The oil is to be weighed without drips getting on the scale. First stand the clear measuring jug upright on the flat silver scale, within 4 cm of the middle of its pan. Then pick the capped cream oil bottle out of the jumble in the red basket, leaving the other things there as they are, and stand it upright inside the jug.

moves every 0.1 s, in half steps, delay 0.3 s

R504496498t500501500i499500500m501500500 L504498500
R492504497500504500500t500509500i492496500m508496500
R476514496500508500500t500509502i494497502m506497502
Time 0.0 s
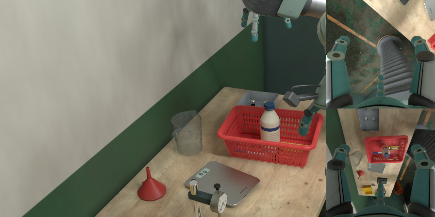C529 R564618577500600500554500416142t500418647i571541647m429541647e555571509 L568625420500600500446500584142t500582647i571459647m429459647e626572380

R447530493500518500500t500517504i478487505m522487505
R419546489500526500500t500501499i498498499m502498499
R395560487500534500500i502501498m498501498 L502498499
R383570485501538502500t500495497i506503496m494503496
R377576483501540502500t500501500i503502499m497502499
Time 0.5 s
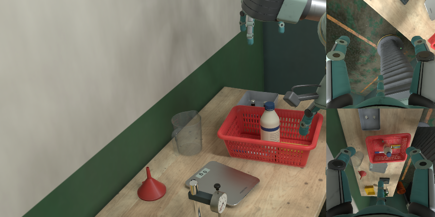C529 R559621576500600500550500413117t500432650i557533650m443533650e554574508 L568625420500600500446500584142t500582647i571459647m429459647e626572380

R379580482501540502500t500516502i480488502m520488502
R382586483499540503500t500502500i499500500m501500500
R386590483499540503500e496606520
R390596485499536503500e501600529
R394600485499528503500e504588531
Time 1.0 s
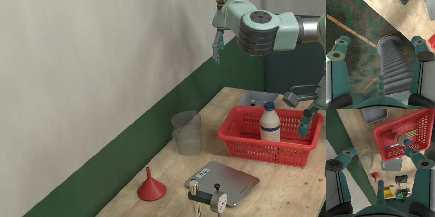C529 R535636573501600501526500403108t500436648i553531649m447531649e550595508 L568625420500600500446500584142t500582647i571459647m429459647e626572380

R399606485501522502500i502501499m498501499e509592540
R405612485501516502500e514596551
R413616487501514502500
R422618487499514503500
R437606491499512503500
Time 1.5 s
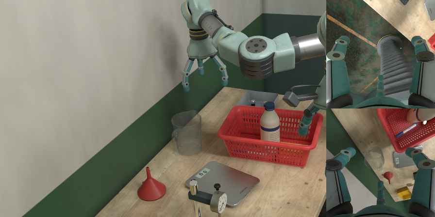C529 R513656570501600500504500400123t500430647i560535647m440535647e549614513 L568625420500600500446500584142t500582647i571459647m429459647e626572380

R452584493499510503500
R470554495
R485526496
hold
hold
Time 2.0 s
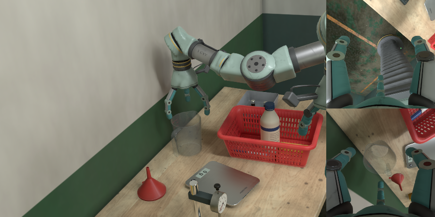C529 R498678568501600500496500400124t500430647i561535647m439535647e553629525 L568625421500600500446500584142t500582647i571459647m429459647e626572380

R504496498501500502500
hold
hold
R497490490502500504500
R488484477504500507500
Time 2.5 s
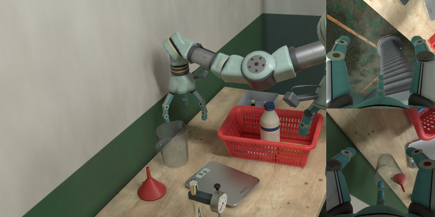C529 R496680568500600500495500400124t500430647i561535647m439535647e554630528 L568625420500600500446500584142t500582647i571459647m429459647e626572380

R472476458508500512500
R462472441510500515500
R453476432510500515500
R449482429509500513500
R456492439507500510500
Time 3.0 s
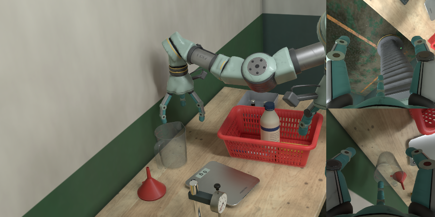C529 R493679564496600502495502400124t500430647i561535647m439535647e553630524 L568625421500600500446500584142t500582647i571459647m429459647e626572380

R468500453
R484502472
R496500487
R502496495499500503500
hold
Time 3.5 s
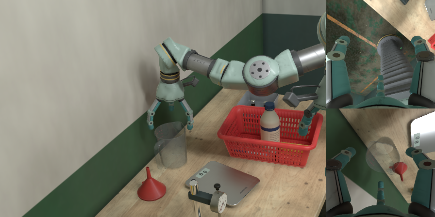C529 R484677553489599508494507400124t500430647i561535647m439535647e552629516 L568625420500600500446500584142t500582647i571459647m429459647e626572380

hold
hold
R504510500
R502524499
R502540499
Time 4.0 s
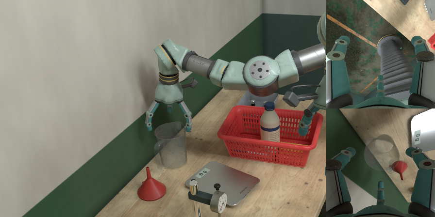C529 R483677552488599507494507400124t500430647i561535647m439535647e552629515 L568625420500600500446500584142t500582647i571459647m429459647e626572380

R500548500
R503548501
R504542500
R504534500
R504526498
